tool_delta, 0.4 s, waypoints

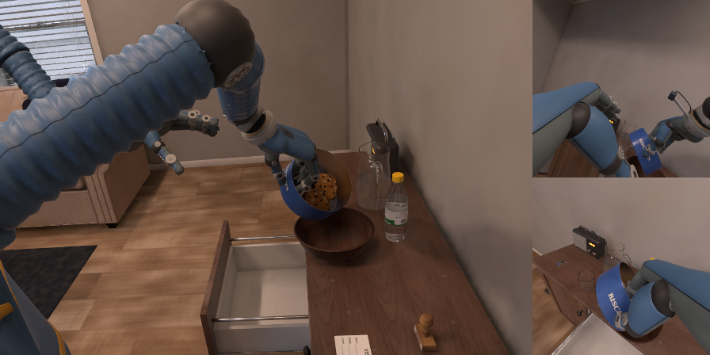R 2 547 1070, -15 94 30, 97 8 24, 0, tips 26 65 197, 36 91 199, 7 90 199, -21 98 192. L -249 438 1117, 84 44 -31, -49 38 -78, 154, tips 26 17 196, 37 -167 199, 7 -168 200, -22 -169 194. Camera 1584, -4 45 89, 100 10 0

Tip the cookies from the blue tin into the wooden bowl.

R517494481517536491500t502520493i500484494m501493497r499499500 L500500500500500500500
